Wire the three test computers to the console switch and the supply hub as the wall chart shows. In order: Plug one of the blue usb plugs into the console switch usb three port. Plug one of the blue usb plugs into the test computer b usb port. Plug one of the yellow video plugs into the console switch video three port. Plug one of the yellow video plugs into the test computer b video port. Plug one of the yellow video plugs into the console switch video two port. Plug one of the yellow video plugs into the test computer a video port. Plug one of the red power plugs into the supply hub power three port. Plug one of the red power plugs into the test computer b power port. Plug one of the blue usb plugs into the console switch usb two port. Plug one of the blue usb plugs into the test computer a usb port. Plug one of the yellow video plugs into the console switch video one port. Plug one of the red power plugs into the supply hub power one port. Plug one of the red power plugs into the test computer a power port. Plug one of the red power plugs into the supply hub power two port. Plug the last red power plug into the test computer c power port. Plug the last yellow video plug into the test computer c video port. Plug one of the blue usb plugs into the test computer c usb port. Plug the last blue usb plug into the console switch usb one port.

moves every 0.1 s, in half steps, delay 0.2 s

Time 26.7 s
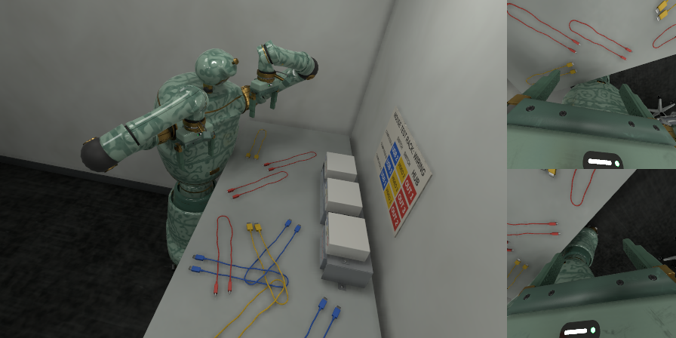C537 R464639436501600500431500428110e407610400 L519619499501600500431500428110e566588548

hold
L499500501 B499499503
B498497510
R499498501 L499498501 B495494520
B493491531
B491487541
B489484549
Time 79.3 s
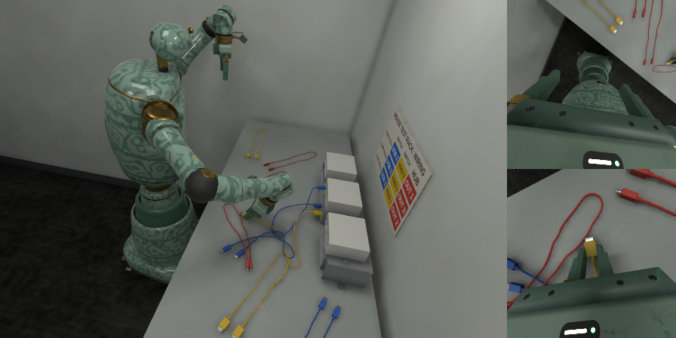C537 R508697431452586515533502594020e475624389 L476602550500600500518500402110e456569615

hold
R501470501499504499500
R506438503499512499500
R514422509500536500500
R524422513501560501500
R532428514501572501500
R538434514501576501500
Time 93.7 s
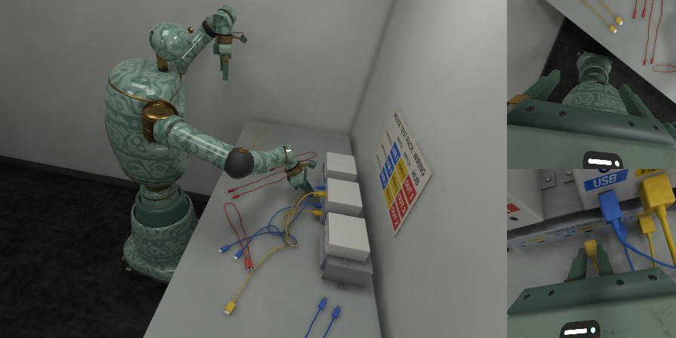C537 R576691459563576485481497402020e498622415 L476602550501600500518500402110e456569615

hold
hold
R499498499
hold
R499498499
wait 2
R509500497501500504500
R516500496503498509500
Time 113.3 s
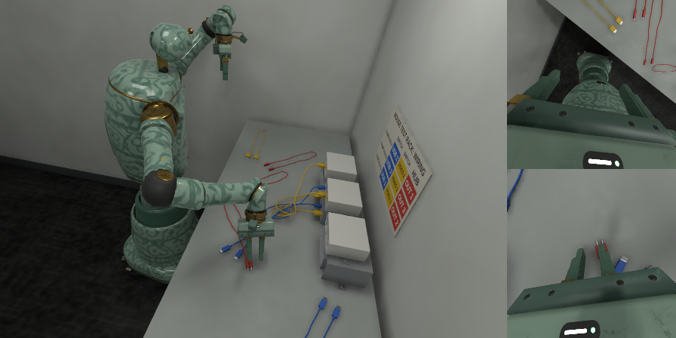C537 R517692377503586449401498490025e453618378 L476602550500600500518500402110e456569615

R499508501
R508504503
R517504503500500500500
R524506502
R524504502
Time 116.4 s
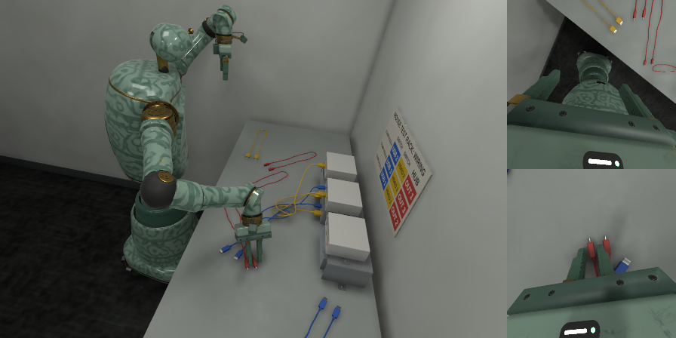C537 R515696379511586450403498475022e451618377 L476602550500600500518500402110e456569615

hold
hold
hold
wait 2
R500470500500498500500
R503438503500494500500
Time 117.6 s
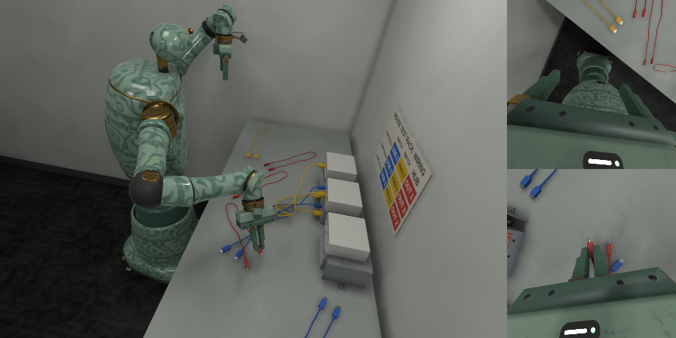C537 R519675381521586453410497456010e443617376 L476602550500600500518500402110e456569615

R555472523500444500500
R567518519499442499500
R576554511499442499500
R579570505500444497500
R578572504502448496500
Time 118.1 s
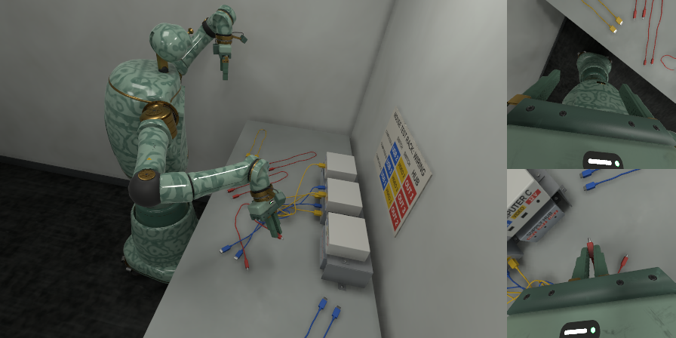C537 R535672385539586468443496418010e446616376 L476602550501600500518500402110e456569615

R582570502500452497500
R584564498500460497500e570498522
R574550496500474497500
R558528492500486497500
R530516494
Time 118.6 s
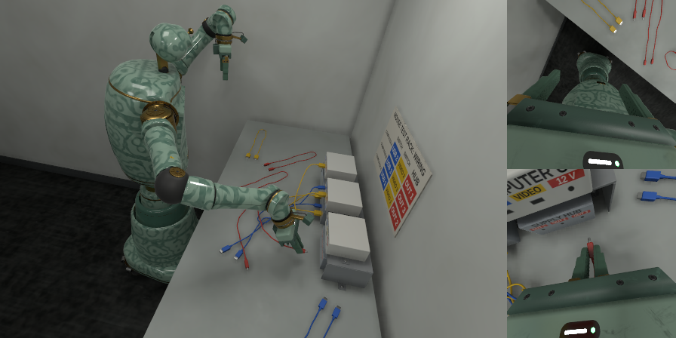C537 R556689385549586487478497402010e462616381 L476602550501600500518500402110e456569615

R510506496
hold
hold
R507500499
R514500498500498503500
R516500499
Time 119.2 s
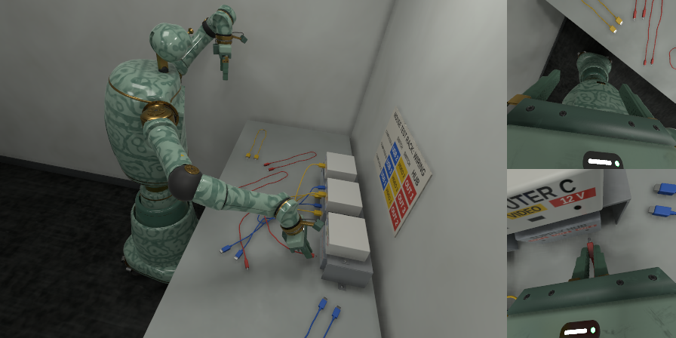C537 R560691384549586488480497402010e467617384 L476602550500600500518500402110e456569615

R511498497
R513498496
R514498498
R511498497
hold
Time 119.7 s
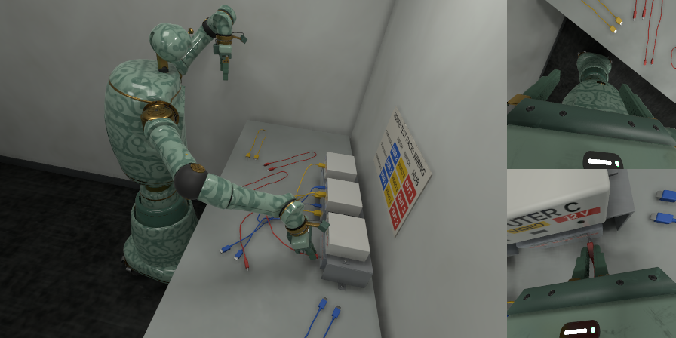C537 R564691384548587488481497402010e471617386 L476602550501600500518500402110e456569615

hold
R516500496
R524500496
R523500495
R518500496
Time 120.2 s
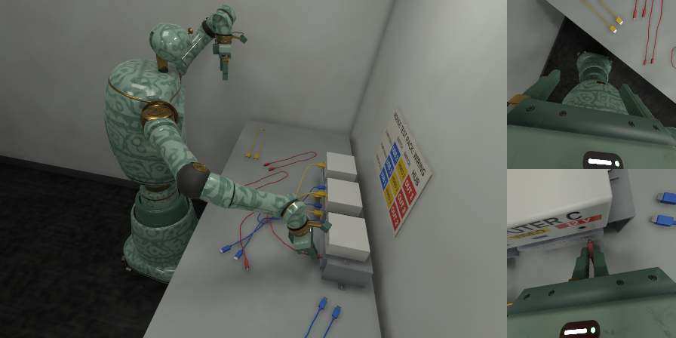C537 R565691383547587489482497402010e471617386 L475602550501600500518500402110e456569615

hold
hold
R503500500
R493500501
hold
R493498504
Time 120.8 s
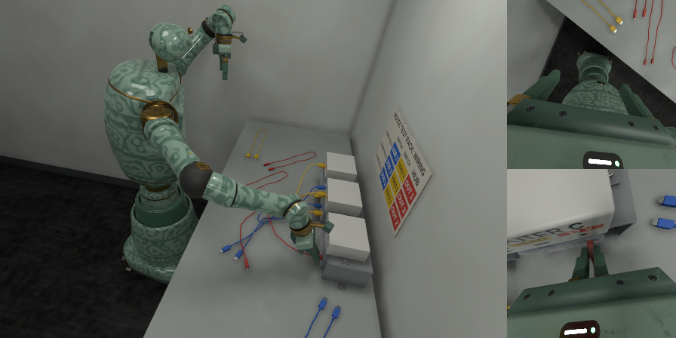C537 R566691383548587488481497402010e472617386 L476602550500600500518500402110e456569615

hold
R494498503501500501500
hold
hold
R494498503501500501513
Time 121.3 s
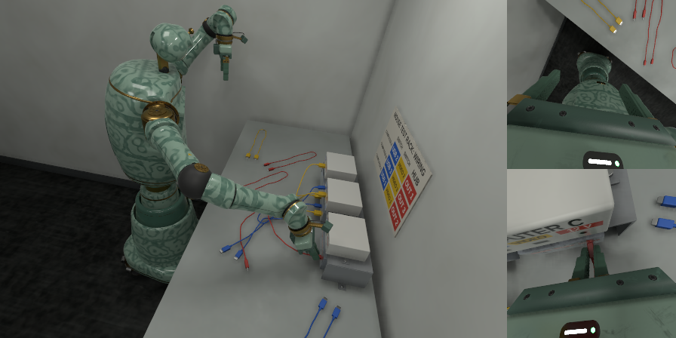C537 R566691383549587488481497402010e471617386 L476602550500600500518500402110e456569615

hold
hold
hold
hold
hold
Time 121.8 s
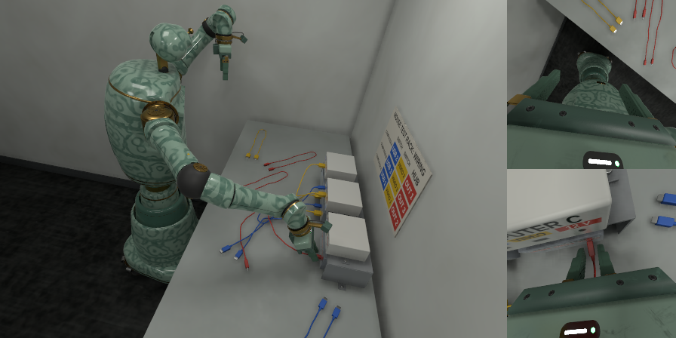C537 R565691384548587489481498402023e471617386 L476602550501600500518500402110e456569615

hold
R480478502
R460458505499506501500
R434454500499524501500
R417464496500542500503
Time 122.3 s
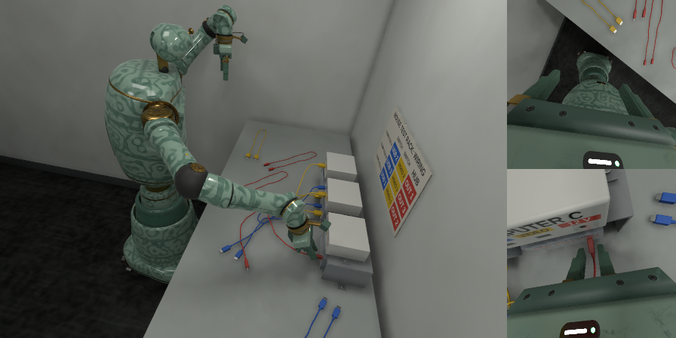C537 R561687384548587488479498402023e467616384 L476602550500600500518500402110e456569615

R408480490500556500500
R408494488500564500500
R410500486500568500500
R410502486500570500500
R408502485499570501500
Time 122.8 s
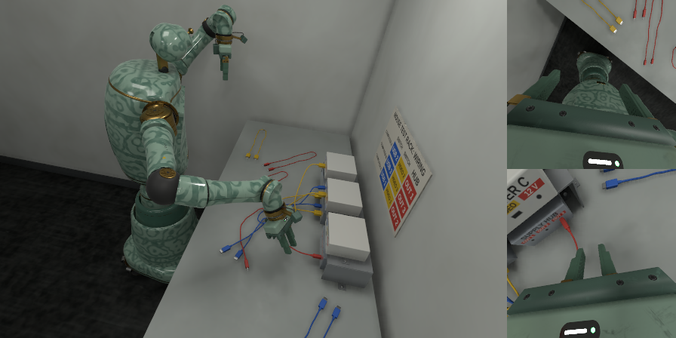C537 R539682382537586466435498424026e452617378 L476602550500600500518500402110e456569615

R407502486500568503500
R403504487500564503500
R404508489500560500500e465508495
R425522491500544500500e475508496
R453532494500526503500e489506500
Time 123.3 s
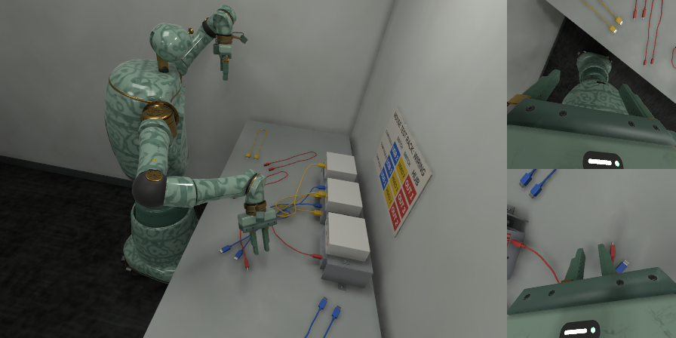C537 R515683379513586450404499472026e444618376 L476602550500600500518500402110e456569615

R479524498500512503500
R492510500
hold
hold
R497518500500492500500
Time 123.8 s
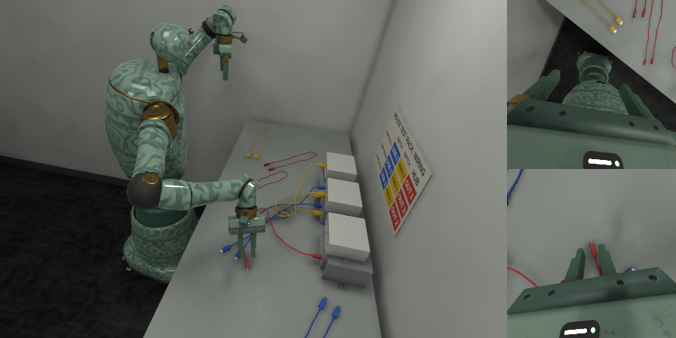C537 R509688378507586449401498483026e443619376 L476602550500600500518500402110e456569615

R497534500500488500500
R499538499500490500500
R500530500
R499520501
R499510501
